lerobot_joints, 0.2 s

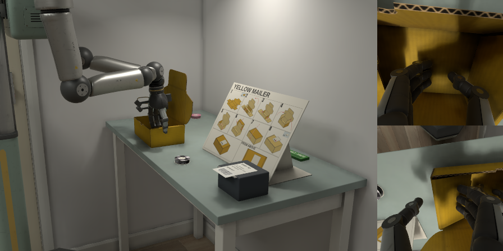R joints 4 0 -13 95 -19 -93 -52, 487 -122 84, 11 0 -99, 10 100 1, 69, tips 0 -45 145, 23 42 146, 0 41 146, -23 41 147. L joints 29 -3 -28 53 -48 -75 -22, 535 22 20, 0 -1 -100, 9 100 -1, 32, tips 0 25 144, 23 -24 146, 0 -25 146, -23 -25 146. Torso joints 924. Base. Camera -198 -1561 526, 48 84 -27, 87 -49 0
{"right_j1.pos": 3.6, "right_j2.pos": -0.1, "right_j3.pos": -13.5, "right_j4.pos": 95.1, "right_j5.pos": -18.8, "right_j6.pos": -92.8, "right_j7.pos": -52.1, "right_grip.pos": 54, "right_thumb_x.pos": 0.0, "right_thumb_y.pos": -45.1, "right_thumb_z.pos": 144.6, "right_index_x.pos": 23.0, "right_index_y.pos": 42.2, "right_index_z.pos": 146.1, "right_middle_x.pos": 0.0, "right_middle_y.pos": 41.3, "right_middle_z.pos": 146.1, "right_ring_x.pos": -23.0, "right_ring_y.pos": 40.9, "right_ring_z.pos": 146.5, "left_j1.pos": 29.0, "left_j2.pos": -3.0, "left_j3.pos": -27.9, "left_j4.pos": 53.0, "left_j5.pos": -48.1, "left_j6.pos": -75.1, "left_j7.pos": -21.9, "left_grip.pos": 25, "left_thumb_x.pos": 0.0, "left_thumb_y.pos": 24.8, "left_thumb_z.pos": 144.2, "left_index_x.pos": 23.0, "left_index_y.pos": -24.3, "left_index_z.pos": 146.3, "left_middle_x.pos": 0.0, "left_middle_y.pos": -24.6, "left_middle_z.pos": 146.3, "left_ring_x.pos": -23.0, "left_ring_y.pos": -24.9, "left_ring_z.pos": 146.4, "t1.pos": 923.7, "forward.pos": 0.0, "left.pos": 0.0, "turn_left.pos": 0.0}

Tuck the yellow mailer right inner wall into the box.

{"right_j1.pos": 4.4, "right_j2.pos": 0.3, "right_j3.pos": -14.3, "right_j4.pos": 92.1, "right_j5.pos": -18.5, "right_j6.pos": -91.3, "right_j7.pos": -51.5, "right_grip.pos": 49, "right_thumb_x.pos": 0.0, "right_thumb_y.pos": -40.6, "right_thumb_z.pos": 144.6, "right_index_x.pos": 23.0, "right_index_y.pos": 37.4, "right_index_z.pos": 146.1, "right_middle_x.pos": 0.0, "right_middle_y.pos": 38.2, "right_middle_z.pos": 146.1, "right_ring_x.pos": -23.0, "right_ring_y.pos": 37.8, "right_ring_z.pos": 146.5, "left_j1.pos": 29.3, "left_j2.pos": -2.8, "left_j3.pos": -29.1, "left_j4.pos": 51.7, "left_j5.pos": -46.8, "left_j6.pos": -74.2, "left_j7.pos": -22.1, "left_grip.pos": 31, "left_thumb_x.pos": 0.0, "left_thumb_y.pos": 29.2, "left_thumb_z.pos": 145.7, "left_index_x.pos": 23.0, "left_index_y.pos": -29.4, "left_index_z.pos": 148.2, "left_middle_x.pos": 0.0, "left_middle_y.pos": -27.0, "left_middle_z.pos": 147.4, "left_ring_x.pos": -23.0, "left_ring_y.pos": -24.4, "left_ring_z.pos": 146.8, "t1.pos": 923.0, "forward.pos": 0.0, "left.pos": 0.0, "turn_left.pos": 0.0}
